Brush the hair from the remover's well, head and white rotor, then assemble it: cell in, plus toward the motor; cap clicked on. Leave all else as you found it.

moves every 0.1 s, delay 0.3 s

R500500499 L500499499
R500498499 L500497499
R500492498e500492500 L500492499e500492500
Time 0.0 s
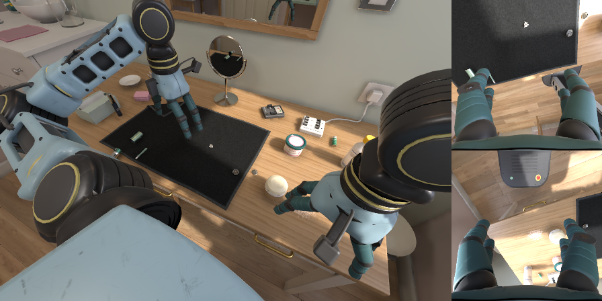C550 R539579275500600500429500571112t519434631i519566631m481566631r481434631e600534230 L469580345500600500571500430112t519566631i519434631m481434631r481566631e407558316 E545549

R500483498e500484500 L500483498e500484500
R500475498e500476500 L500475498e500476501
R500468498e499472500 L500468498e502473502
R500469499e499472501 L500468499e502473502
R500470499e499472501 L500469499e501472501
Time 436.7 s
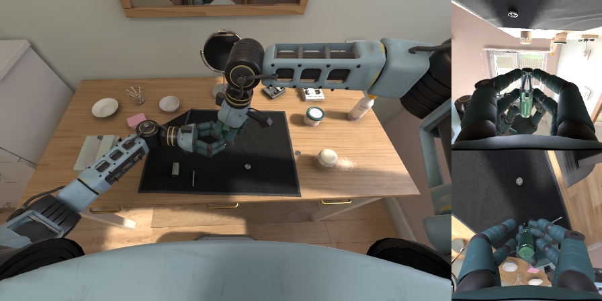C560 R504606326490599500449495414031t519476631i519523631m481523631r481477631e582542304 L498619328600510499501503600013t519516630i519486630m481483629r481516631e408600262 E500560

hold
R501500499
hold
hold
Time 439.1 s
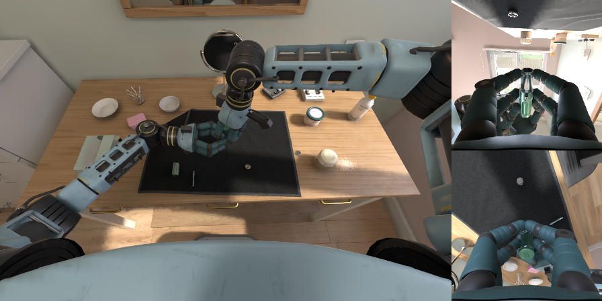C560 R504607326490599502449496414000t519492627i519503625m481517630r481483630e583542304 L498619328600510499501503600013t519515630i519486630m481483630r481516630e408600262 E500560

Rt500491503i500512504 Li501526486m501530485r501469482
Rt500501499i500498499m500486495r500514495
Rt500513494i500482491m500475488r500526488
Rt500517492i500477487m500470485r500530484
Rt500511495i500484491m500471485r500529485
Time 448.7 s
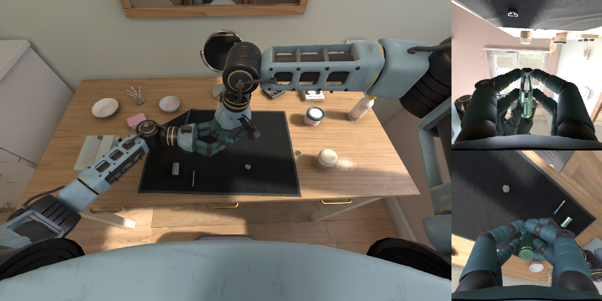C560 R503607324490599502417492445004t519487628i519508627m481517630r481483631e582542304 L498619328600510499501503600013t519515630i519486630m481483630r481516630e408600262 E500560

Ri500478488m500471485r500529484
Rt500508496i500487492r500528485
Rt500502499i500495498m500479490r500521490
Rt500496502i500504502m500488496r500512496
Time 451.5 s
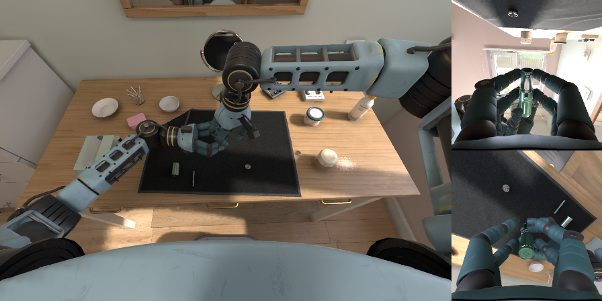C560 R503607324490599502417492445031t519475631i519523631m481522631r481477631e582542304 L498619328600510499501503600013t519515630i519486630m481483630r481516630e408600262 E500560

hold
Rm500499500
Ri500499500
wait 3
R500499500t500506499i500495500m500496500r500505500
hold
Rt500505500i500495500m500496500r500505500
Rt500504500i500495500m500496500r500504500
Rt500502499i500497499m500497499r500504499
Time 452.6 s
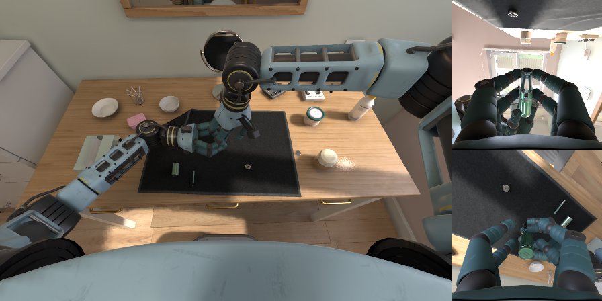C560 R503607324490599502417492445031t519476631i519524631m481523631r481476631e582542304 L498619328600510499501503600013t519515630i519486630m481483630r481516630e408600262 E500560

Rt500505498i500492497m500492497r500509497
Rt500503499i500494498m500493498r500508498
Rt500503499i500493498m500492498r500509497
Rt500502500m500492498
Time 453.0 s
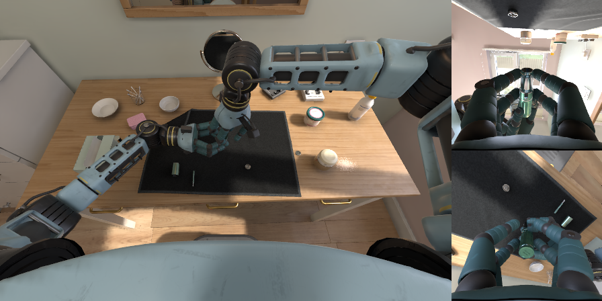C560 R503607325490599502417492445018t519483630i519517631m481519631r481481631e582542304 L498619328600510499501503600013t519515630i519486630m481483630r481516630e408600262 E500560

Rr500509497
Rt500501500
Rm500492497
hold
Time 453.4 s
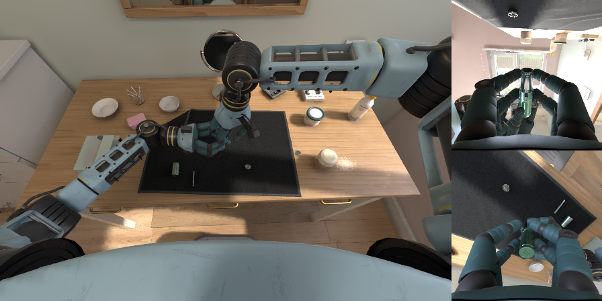C560 R503607325490599502417492445008t519486629i519510628m481518630r481482631e582542304 L498619328600510499501503600013t519515630i519486630m481483630r481515630e408600262 E500560

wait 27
Lm500530484r500469482
hold
hold
hold
hold
hold
hold
hold
hold
hold
hold
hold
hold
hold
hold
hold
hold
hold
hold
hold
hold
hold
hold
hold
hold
R500499498
hold
hold
hold
hold
hold
hold
hold
hold
hold
hold
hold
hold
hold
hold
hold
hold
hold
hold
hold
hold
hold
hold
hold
Lt500485494r500470483
hold
hold
hold
hold
Lm500531483
hold
hold
hold
hold
hold
hold
hold
hold
hold
hold
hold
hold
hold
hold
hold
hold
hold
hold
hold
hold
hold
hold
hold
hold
Lt500488495i500522489m500525487r500475488
Lt500495498i500509496m500510496r500490496
Lt500501500i500499500m500499500r500501500
Lt500503500i500497500m500497500r500503500
Lt500505500i500496500m500496500r500505500
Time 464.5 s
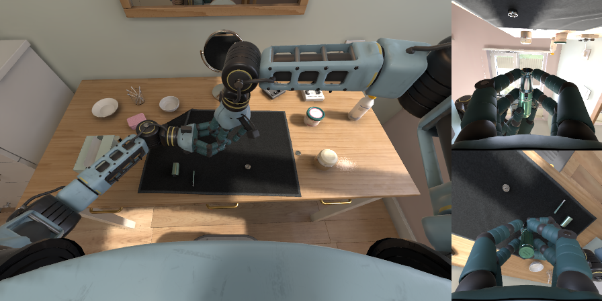C560 R503607324490599502417492445007t519487629i519510628m481518630r481482631e582542304 L498619328600510499501503600014t519516630i519485630m481482630r481516630e408600262 E500560

Lt500511500i500488500m500491500r500511500
Li500489500m500491500
Lt500506501m500495501r500506501
Li500497500m500499500
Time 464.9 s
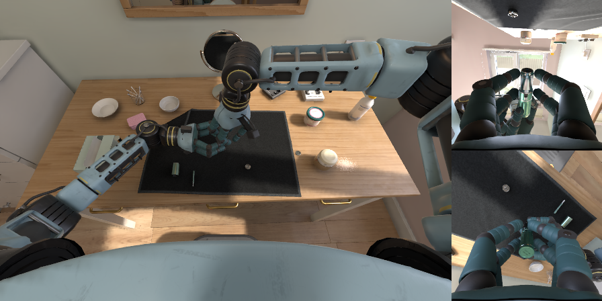C560 R503607324490599502417492445007t519487629i519510628m481518630r481482631e582542304 L498619328600510499501503600026t519522630i519480631m481477631r481521630e408600262 E500560

hold
Lr500501500
hold
hold
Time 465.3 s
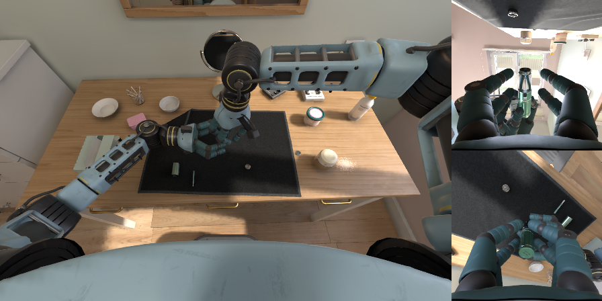C560 R503607324490599502417492445007t519487629i519510628m481518630r481482631e582542304 L498619328600510499501503600040t519528631i519472631m481472631r481528631e408600262 E500560

L497499499
R501499499 L493499499
R504499499 L487498499
R507500499500499500500 L484498499
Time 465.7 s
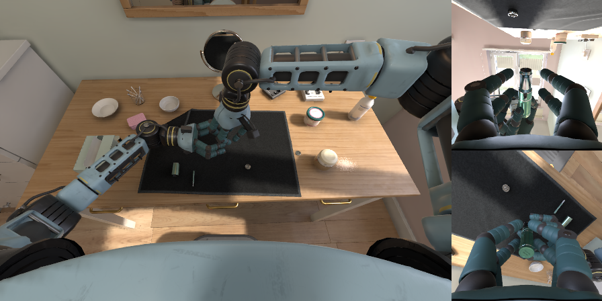C560 R503607324490599502417492445007t519487629i519510628m481518630r481482631e582542304 L498619328600510499501503600040t519528631i519472631m481472631r481528631e408600262 E500560

R512501499500497500500 L487498499
R515502499501492500500 L493499499500500501500
R515503499502479499500 L499501498500500506500
R513504498503466498500 L502504496501500514500
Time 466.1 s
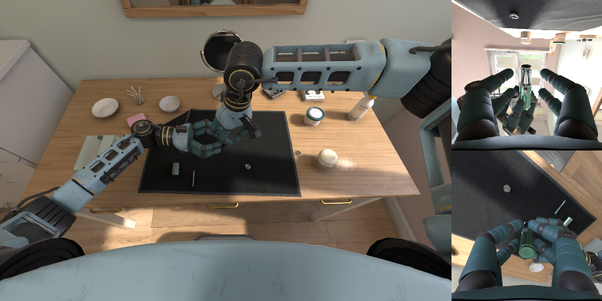C560 R504607324490599502417492444007t519487629i519510628m481518630r481482631e583542303 L493619328600510499501503600040t519528631i519472631m481472631r481528631e406599261 E500560

R511505498503456497500 L504507493501500524500
R510505499503452497500e503500499 L505510490501501533500e486483509
R509505499503450497500 L506512489501500538500e485469524
R510505499504449498500 L507512489502500541500e491468530
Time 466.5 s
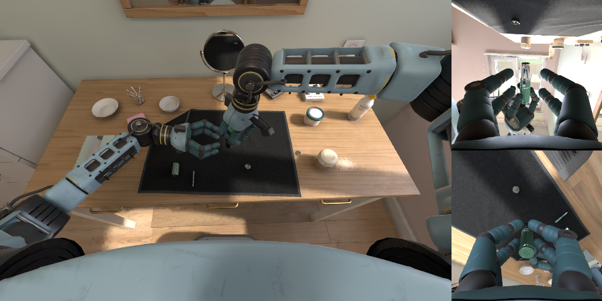C560 R508608324490600501434495425007t519487629i519510628m481518630r481482631e586542302 L493620328598519499501503600040t519528631i519472631m481472631r481528631e404597262 E500560

R510505499504449498500 L507512489502500541500
R510506499504450498500 L507513489502500541500
R510506498503450498500 L508514490502499542500
R510506498502450498500 L508514491502499541500
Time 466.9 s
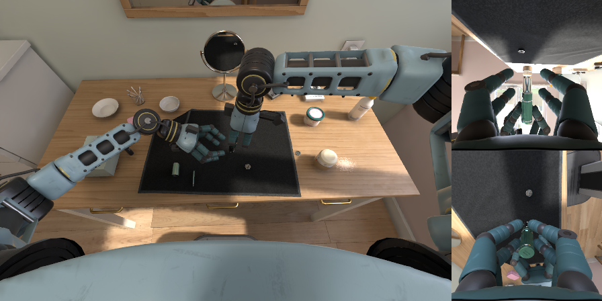C560 R512610324493600500486499401007t519487629i519510628m481518630r481482631e588543302 L495625324581559498500503600040t519528631i519472631m481472631r481528631e399589268 E500560

R509505498502449498500 L507511492502499536500
R509505499502449498500 L505509493502499529500
R509505499502449498500 L503505495502499519500
R509505499501450498500
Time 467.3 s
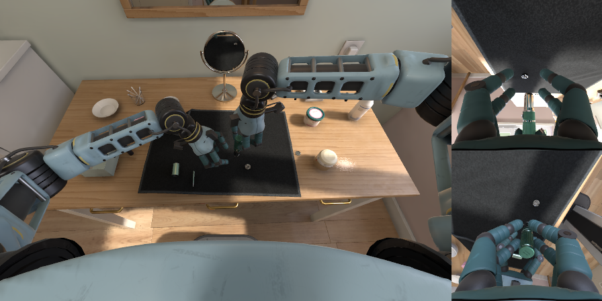C560 R515613324495600500549502413007t519487629i519510628m481518630r481482631e590544301 L497631321541591499499501600040t519528631i519472631m481472631r481528631e408583283 E500560

R508506499501450498500
R507506499501450498500e502498499
R507508499501456498500e500501500
R506511499501464498500e500503500
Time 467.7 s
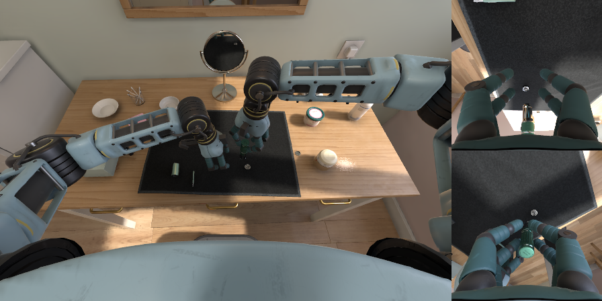C560 R518615324498600499586502449007t519487629i519510628m481518630r481482631e590545301 L497633319526597501498499600040t519528631i519472631m481472631r481528631e413582287 E500560

R505515498501477499500e501507500
R503517498e499506501
R501516499
R500514499
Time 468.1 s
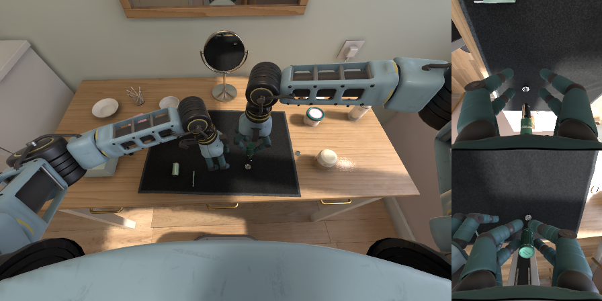C560 R520618324500600500600500496007t519487629i519510628m481518630r481482631e591545300 L497633320526597501498499600040t519528631i519472631m481472631r481528631e413582288 E500560

R500509499
hold
hold
hold
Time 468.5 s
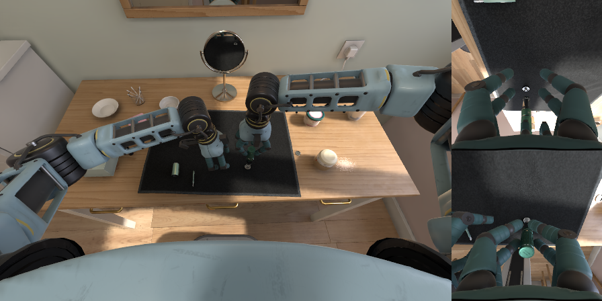C560 R521624324500600500600500502007t519487629i519510628m481518630r481482631e590548301 L497633320526597501498499600040t519528631i519472631m481472631r481528631e413582288 E500560

hold
hold
hold
hold
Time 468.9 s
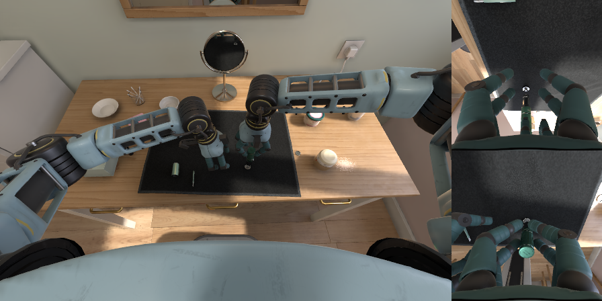C560 R521624324500600500600500502007t519487629i519510628m481518630r481482631e591548301 L497633320526597501498499600040t519528631i519472631m481472631r481528631e413582288 E500560

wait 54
R500502499
R500505498500500501500
R500508498
R500509498
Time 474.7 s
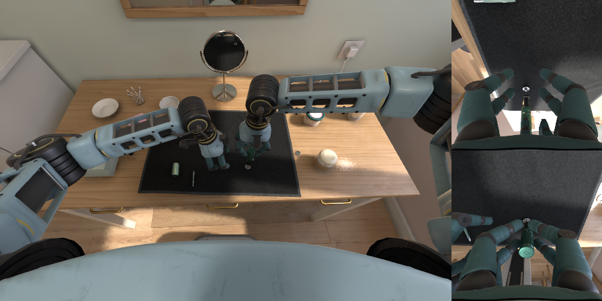C560 R521624324500600500600500502007t519487629i519510628m481518630r481482631e591548301 L497633320526597501498499600040t519528631i519472631m481472631r481528631e413582288 E500560

R500509498500500501500
R499508498
R500505499500500501500
hold
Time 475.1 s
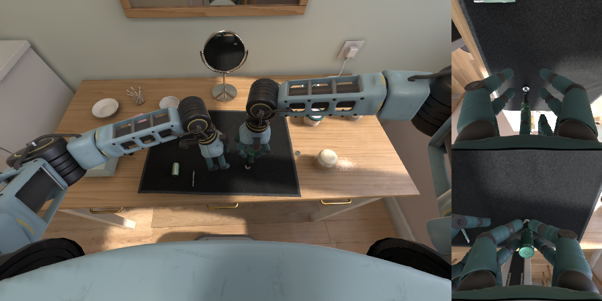C560 R521627324499600500600501502007t519487629i519510628m481518630r481482631e591549301 L497633320526597501498499600040t519528631i519472631m481472631r481528631e413582288 E500560

hold
hold
hold
hold
